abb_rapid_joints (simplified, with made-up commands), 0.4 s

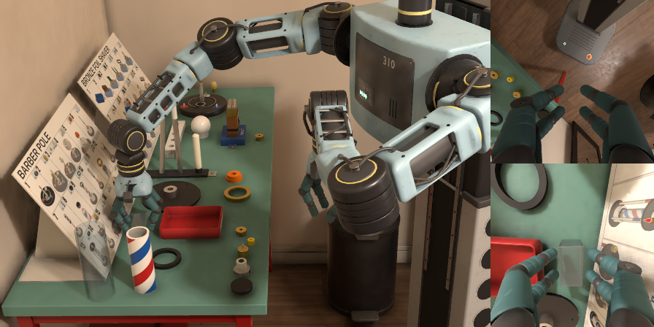R joints 83 42 -116 63 100 -60 42, 550 -332 32, 0 0 -100, 93 -37 0, 41, tips 19 -29 131, 19 29 131, -19 29 131, -19 -29 131. L joints 75 17 -94 131 74 -93 50, 234 0 158, 0 0 -100, -44 90 0, 22, tips 19 19 131, 19 -20 131, -19 -19 131, -19 19 131. Torso joints 712. Base. Camera 822 1059 906, -32 -82 -47, -92 39 -5
T_ROB_R: MoveAbsJ [82.8,41.6,-115.8,63.4,99.6,-60.1,42.1], v10, fine, tool0;
T_ROB_R: g_MoveTo 41.2;
T_ROB_R: Set_thumb [18.5,-28.6,131.5];
T_ROB_R: Set_index [18.6,28.8,131.1];
T_ROB_R: Set_middle [-18.6,28.5,131.0];
T_ROB_R: Set_ring [-18.6,-28.5,131.2];
T_ROB_L: MoveAbsJ [75.2,17.1,-93.9,131.3,73.8,-93.1,50.3], v10, fine, tool0;
T_ROB_L: g_MoveTo 22.3;
T_ROB_L: Set_thumb [18.5,18.8,130.8];
T_ROB_L: Set_index [18.6,-19.6,130.9];
T_ROB_L: Set_middle [-18.6,-18.9,131.2];
T_ROB_L: Set_ring [-18.6,19.0,131.2];
Set_torso [712.3];
Set_base [0.0,0.0,0.0];

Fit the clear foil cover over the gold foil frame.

T_ROB_R: MoveAbsJ [82.8,41.7,-115.8,63.5,99.5,-60.0,42.1], v10, fine, tool0;
T_ROB_R: g_MoveTo 28.4;
T_ROB_R: Set_thumb [18.5,-21.5,131.0];
T_ROB_R: Set_index [18.6,21.4,130.7];
T_ROB_R: Set_middle [-18.6,21.3,130.6];
T_ROB_R: Set_ring [-18.6,-21.2,130.7];
T_ROB_L: g_MoveTo 22.5;
T_ROB_L: Set_thumb [18.6,19.7,130.9];
T_ROB_L: Set_index [18.6,-19.9,130.8];
T_ROB_L: Set_middle [-18.6,-19.0,131.4];
T_ROB_L: Set_ring [-18.6,18.5,131.2];
Set_base [0.0,0.1,0.0];
